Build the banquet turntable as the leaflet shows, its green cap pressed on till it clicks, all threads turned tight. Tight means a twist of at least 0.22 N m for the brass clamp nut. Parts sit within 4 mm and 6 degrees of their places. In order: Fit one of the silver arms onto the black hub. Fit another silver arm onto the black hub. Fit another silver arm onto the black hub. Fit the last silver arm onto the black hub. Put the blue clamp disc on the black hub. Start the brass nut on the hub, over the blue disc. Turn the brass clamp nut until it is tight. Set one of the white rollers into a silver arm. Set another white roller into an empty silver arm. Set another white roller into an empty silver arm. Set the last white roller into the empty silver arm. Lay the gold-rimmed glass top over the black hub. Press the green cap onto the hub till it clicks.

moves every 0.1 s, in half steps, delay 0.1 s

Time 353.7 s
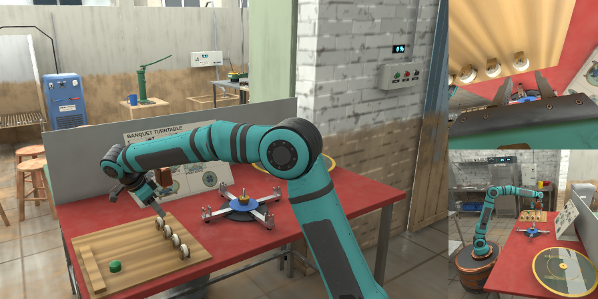C517 R447634524543587525449500586047

R503542499
R503552499
R503548499
R503534499
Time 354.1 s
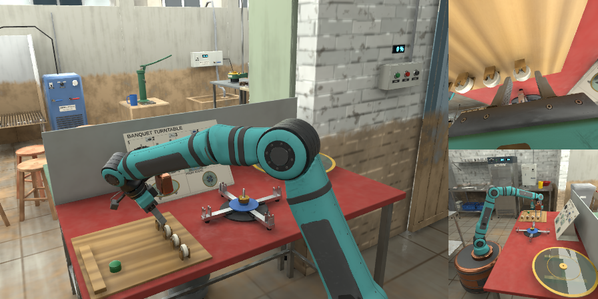C517 R447642524543587525449500586047

hold
R501504498
hold
R501498498500500500474
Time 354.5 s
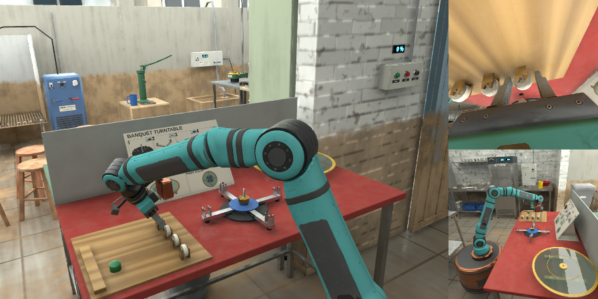C517 R447645524543587525449500586047

R503498499
hold
hold
R503496499
R503488499
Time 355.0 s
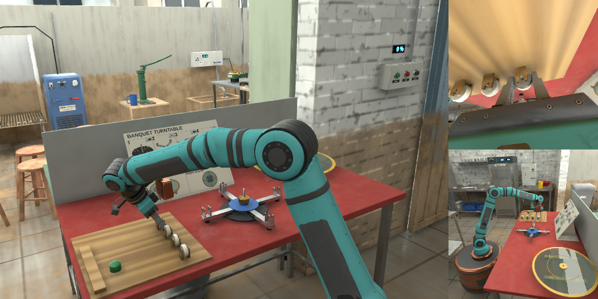C517 R447646524543587525449500586035

R503476499
R501456498
R501444498
R501444498
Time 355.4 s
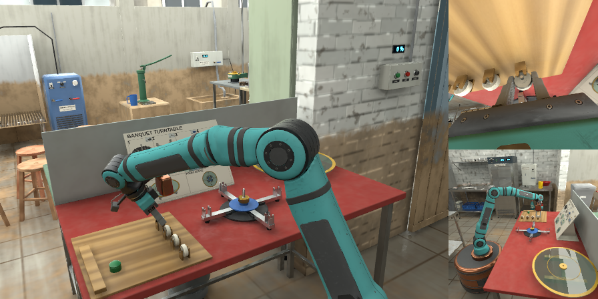C517 R447641524543587525449500586035

R503454499
R503472499
hold
hold
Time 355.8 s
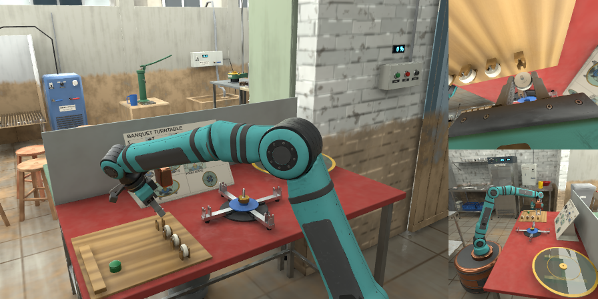C517 R447634524543587525449500586035

hold
R510496511500492500500
R522496525500482500500
R544492555500464500500
R561492578502448501500
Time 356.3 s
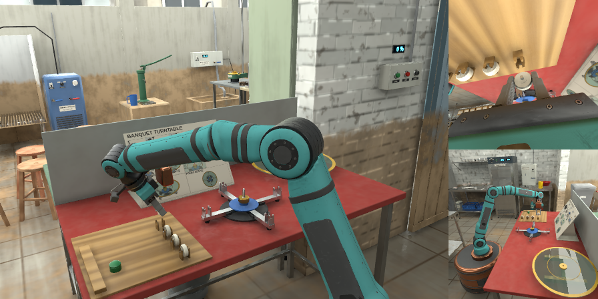C517 R448634526542586527446501584035

R577490598502436501500
R584488607502428501500
R587488613501424501500
R586488613501422502500
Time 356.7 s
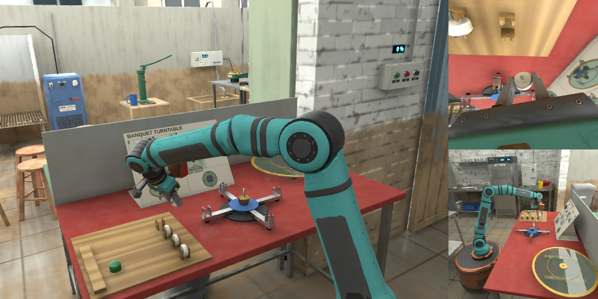C517 R462633544528587541417501556035

R586488612503422501500
R586488611503422501500
R586488610502424501500
R587488608502424502500
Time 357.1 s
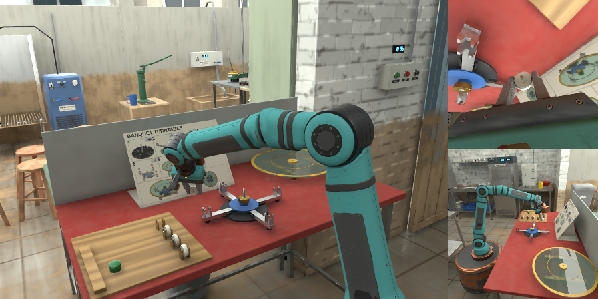C517 R474632561509587548402501518035

R583488603502428502500
R581488598502430500500
R573496587502438500500
R564506576502446501500
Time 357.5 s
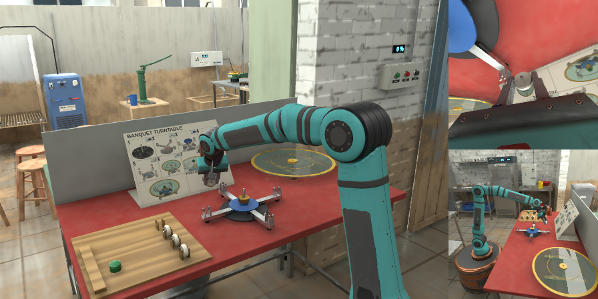C517 R488631579487587548404500474035

R545514551502462501500
R525514527502478501500
R509510509
hold
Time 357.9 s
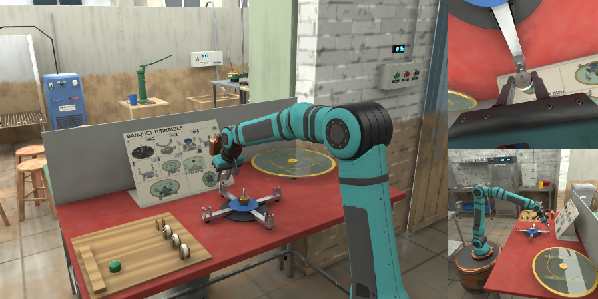C517 R497633590475587543414500450035

R501500498
hold
hold
hold
hold
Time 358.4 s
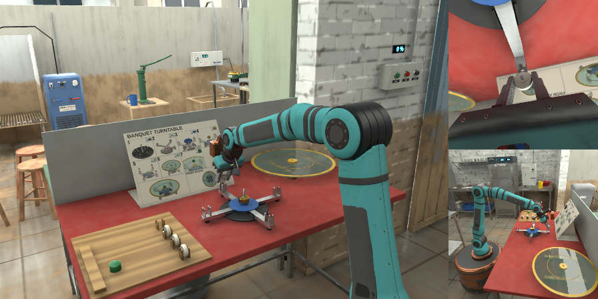C517 R497634590474586543414500449035

R502504497
R502512497498500499500
R502516497
R501518498
R501514498
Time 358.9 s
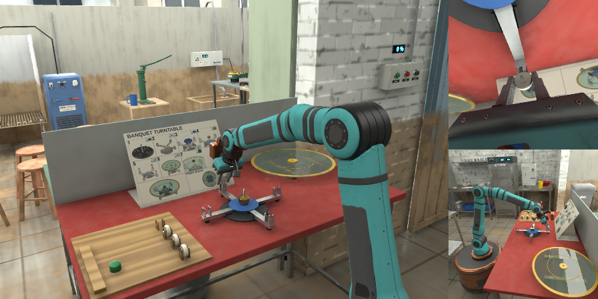C517 R497636590475587543414500449035

R501512498
R501506498
hold
hold
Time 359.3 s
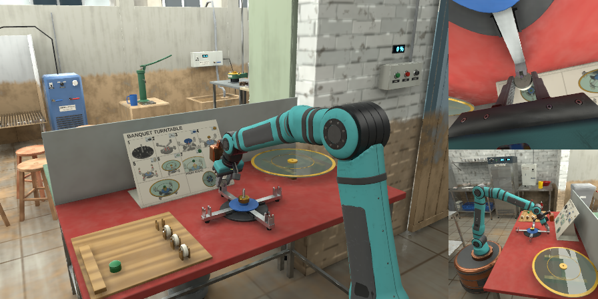C517 R497639590475587542414500449035

hold
R503506499
R503514499
R501516498
R501508498500502500512
